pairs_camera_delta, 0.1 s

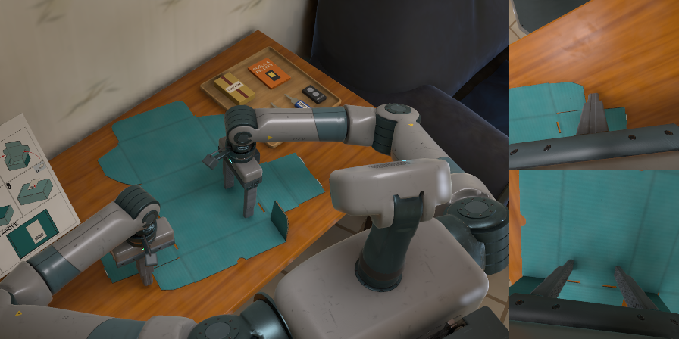R -39 69 1768, -4 64 77, -49 -68 54, 90. L -239 240 1599, -4 64 76, -87 35 -34, 0. Base. Camera 1420, 5 -64 -77

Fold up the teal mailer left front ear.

R: position x=+0 y=+10 z=+11 rotation rx=+0.1 ry=-0.1 rz=+0.0 | L: position x=+5 y=+9 z=+16 rotation rx=+0.1 ry=+0.0 rz=+0.0 | base forward=+0 left=+0 turn_left=+0.0
